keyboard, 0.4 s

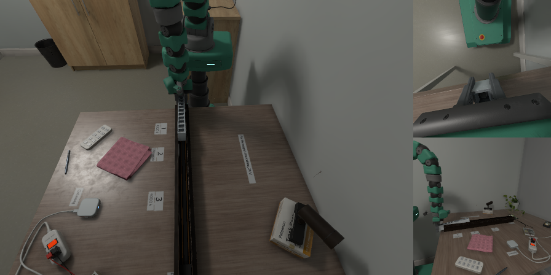R -108 644 717, -1 100 5, 100 0 10, 31. Camera 1417, 2 79 61, 100 -3 0

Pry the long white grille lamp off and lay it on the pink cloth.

> a1 r12 x31
